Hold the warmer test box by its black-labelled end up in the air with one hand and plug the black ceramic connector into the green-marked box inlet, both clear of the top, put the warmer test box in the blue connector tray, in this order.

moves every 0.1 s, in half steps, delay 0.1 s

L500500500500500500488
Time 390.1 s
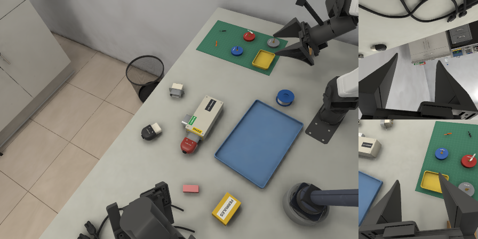C560 R559651401426567508512502599075 L458650275443562555418465455075

R495500496507490498500 L501498511502498494500
R486500490516474494500 L501494525507496485500
R476498484528454492500 L500488542511492476500
R468496480538438491500 L499488552514486469500
R463498476547430491500 L500494556513482464500
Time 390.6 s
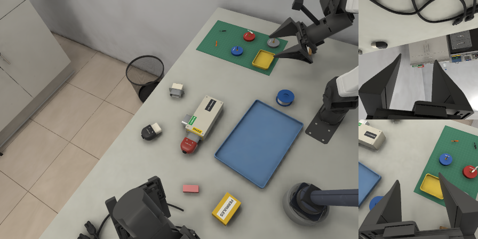C560 R555651398427569499484485598075 L458650280450567554417480449063

R462500472548428494500 L502496555512480462500
R461502471547426495500 L502502557508478461500
R458502475547426497500 L500502561508478461500
R456502474546426499500 L502504563507476462500
R454504473545426503500 L502506561505476462500
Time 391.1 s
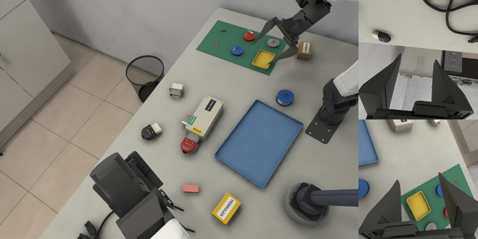C560 R545651390434573484433452556075 L458651294462577551427509432063

R454506473544426505500 L504508562503476461500
R454506473546424506500 L502508563503474461500
R454506473546424508500 L504508562501472463500
R452508473543424511500 L504508562501472463500
R454512473540424512500 L505512560499472462500
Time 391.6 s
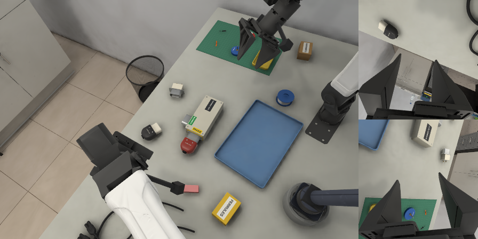C560 R535652382444577471423438485075 L457653309476585546451530418063

R456514474542422513500 L503514559498472464500
R456516474542422515500 L504516557496470463500
R458514473539422516500 L504514557496470465500
R459516475537422515500 L504516556494470465500
R459518477535420517500 L507516554491468466500
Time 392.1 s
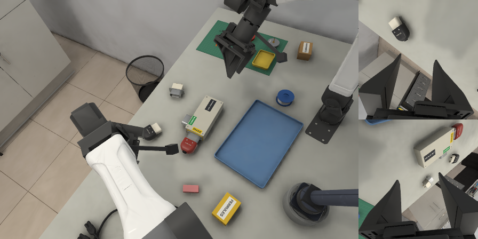C560 R525655375454581464463446425075 L457657322489591540483538409063

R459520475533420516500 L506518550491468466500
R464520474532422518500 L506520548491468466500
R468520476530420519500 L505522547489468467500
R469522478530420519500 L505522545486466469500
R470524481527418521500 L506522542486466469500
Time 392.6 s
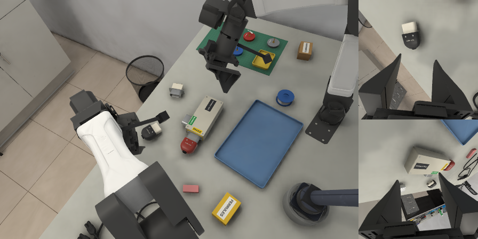C560 R516659369466585459531468410075 L457661334503595532519531407063

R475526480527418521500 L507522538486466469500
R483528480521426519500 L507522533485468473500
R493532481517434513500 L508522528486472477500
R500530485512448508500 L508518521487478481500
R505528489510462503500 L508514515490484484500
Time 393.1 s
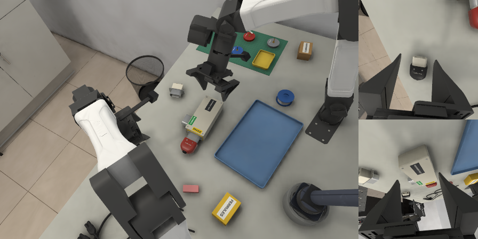C560 R511664365477587457580492441075 L457665341514596525546516413063

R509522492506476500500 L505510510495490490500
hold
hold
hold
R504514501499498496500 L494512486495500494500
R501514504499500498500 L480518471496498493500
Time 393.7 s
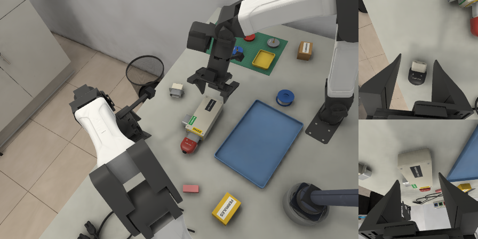C560 R511666365479588457586496449075 L457666341516596524551513415063

R498514506498500499500 L471518466
R496516507498500501500 L463522462498500493500
R496522505 L455524461502500494500
R498530501496500499500 L454528465502500494500
R498542493 L468540476501500496500
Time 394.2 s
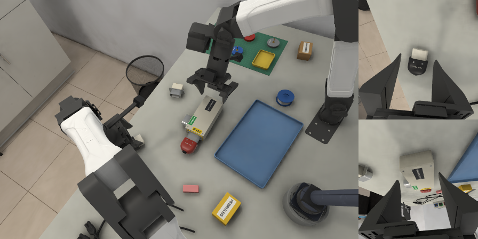C560 R511668366478587456586496449075 L447668334518595525552513415063

R498552487499500498500 L483550488501500496500
R500554487 L498552499
R500546487 L508548507
R500536492 L509540505
R500528492 L509532505
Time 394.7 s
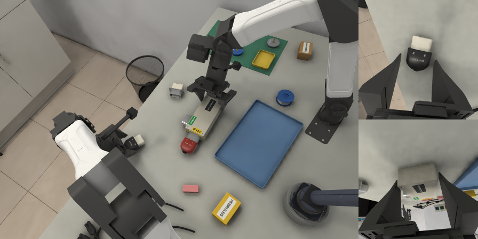C560 R510677364479587456586495449075 L444676332518595526552514416063

R500522494 L511524503
L510520503
hold
hold
R503512497499500496460 L510518503499500496460
R503512497499500496460 L510518503499500496460
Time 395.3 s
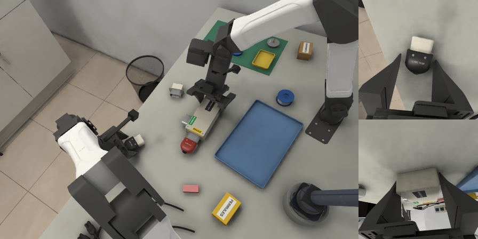C560 R510679363478587456586495449075 L444678333518595527552514416063

R503510497501500498460 L510518503499502498460
R503510497501500498490 L510518503499500498490
R503510497499500496490 L508518502499500498490
R503510497499500496490 L506518502499500498490
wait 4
R492464493498500506500 L510478503501500498500
R483422488498500512500 L515442507504504501500
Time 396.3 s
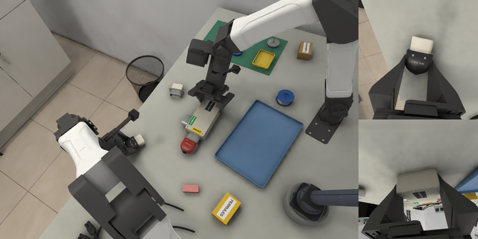C560 R510679363479587456586495449066 L445677333518595527552514415045

R487398481500498515500 L531430507506520500500
R495392475502496515500 L545426509511540499500
R510404466503496511500 L563420513516550501500
R526422456502498507500 L578420511518550501500
R533436445501498504500 L596438500515550498500
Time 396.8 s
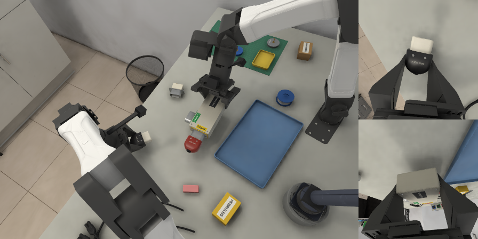C560 R515665359482589458587494450066 L456667333526594523529515406045

R541446439499496502500 L607456491510550495500
R549454435499496502500 L614470488509548497500
R553458435499496502500 L617476487511548497500
R553464435501498502500 L613478484512546495500
R551468434501498502500 L612482482512546495500
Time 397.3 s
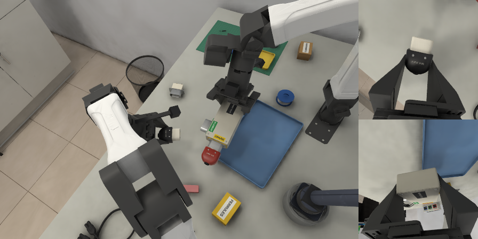C560 R528658347487591461588492452066 L481661331537592517490522403045

R551474434499498502500 L611486477514546496500
R549480433499498502500 L610488475514544494500
R546484439499498502500 L599488471512536495500
R537484446499498504500 L581486472509526497500
R522484456498498508500 L561486477507514496500
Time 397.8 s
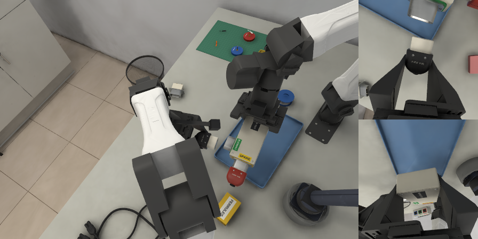C560 R542656333493594466588490454066 L506661325544589508459528413045

R507482464495498511500 L542486486505504497500
R495484474 L527488494
hold
hold
hold
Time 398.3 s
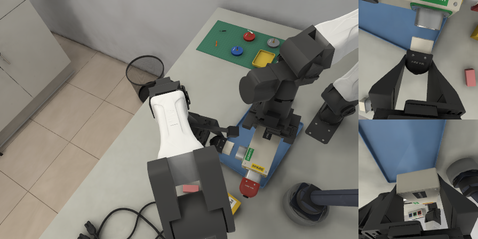C560 R546656329494594467588490455066 L512660322545589507456528415045

L509486498
L512484495
L512482493506498500500
L513482491508498500500
L512484493
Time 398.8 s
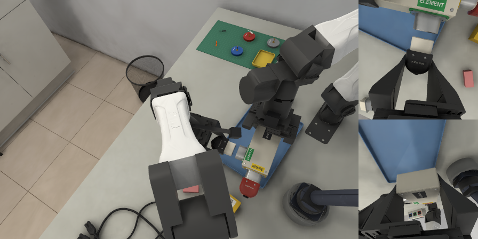C560 R546656329494594467588490455066 L514659320545589508457530415045

L511488497
hold
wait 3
L506490500
L509490497504498501500
L512490495
